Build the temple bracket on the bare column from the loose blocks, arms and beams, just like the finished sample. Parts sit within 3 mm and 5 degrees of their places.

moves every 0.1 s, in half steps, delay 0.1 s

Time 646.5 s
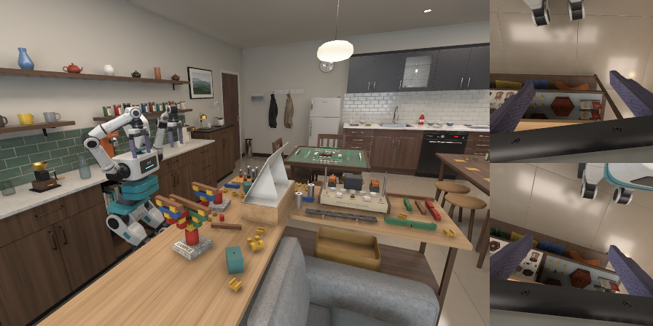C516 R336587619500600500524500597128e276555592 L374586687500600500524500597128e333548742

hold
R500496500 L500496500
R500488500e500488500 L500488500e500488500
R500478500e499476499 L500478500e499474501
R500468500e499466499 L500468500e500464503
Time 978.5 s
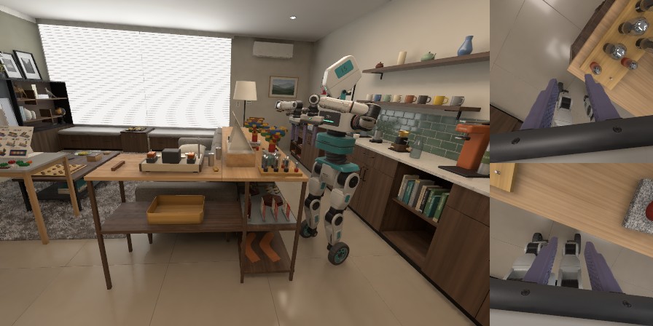C519 R596585663501600500470500595043e580527735 L601573573500600500425500566046e669518545

R385500453
R380500449
R380500449
R380500449
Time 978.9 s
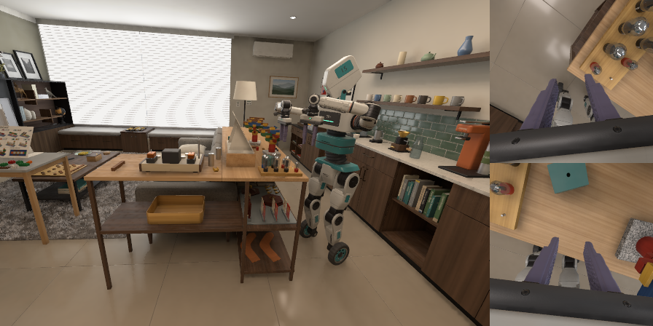C519 R571585652502600501470500595043e578528723 L601573573500600500425500566046e669518545

R381500453
R388500468
R394500483
R400500513
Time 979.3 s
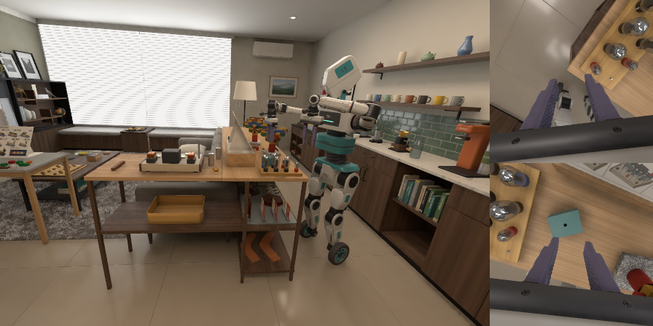C519 R545585644502600501470500595043e579529707 L601573573500600500425500566046e669518545

R408500554
R424498591
R452498614
R475498623
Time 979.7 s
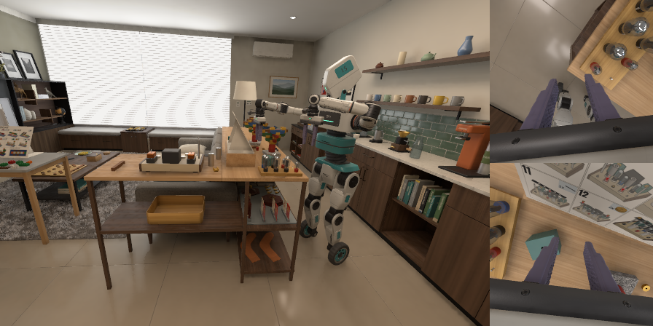C519 R527586658501600500470500595043e578529714 L601573573500600500425500566046e669518545

R484498627
R488500628
R490500627e518498596
R490500627
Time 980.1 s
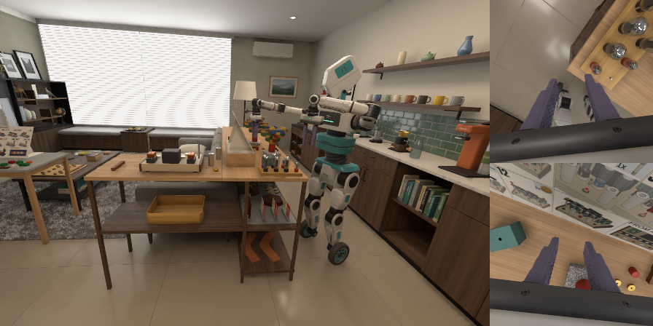C519 R524586687500600500470500595043e580530738 L601573573500600500425500566046e669518545

R492500627
R492500627
R490498627
R488502628
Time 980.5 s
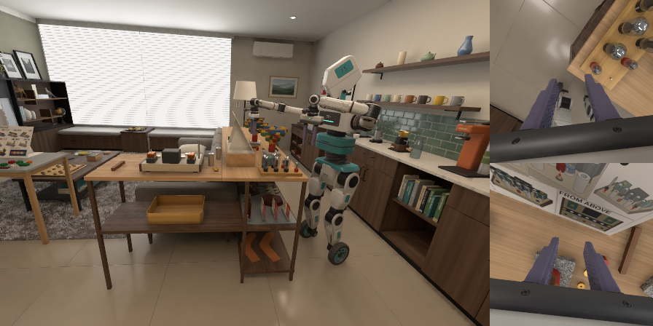C519 R522585715500600500470500595043e586531754 L601573573500600500425500566046e669518545

R490506627
R491520623
R490540619
R492562600
